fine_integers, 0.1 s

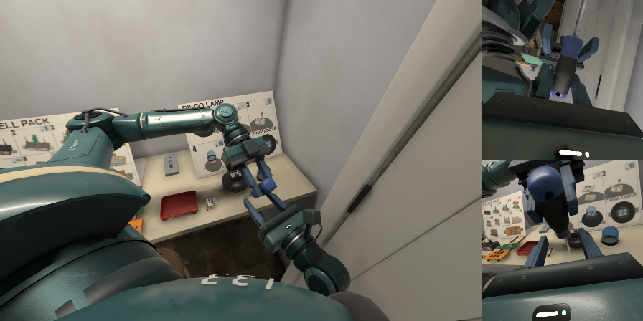R 345 154 140, 41 91 0, 91 -41 0, 56. L 339 137 198, -35 -79 -51, 91 -41 -1, 33. Base. Head 33 40. Camera 100 47 494, 64 42 -64, 55 -83 0
34450,15407,14014,-15124,-9764,-15127,5638,33910,13737,19802,19588,12789,-11277,3253,0,0,0,5832,6993

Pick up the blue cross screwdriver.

34440,15401,13995,-15125,-9763,-15129,5638,33498,12790,18610,18816,12353,-11901,0,1,1,-1,5826,6993
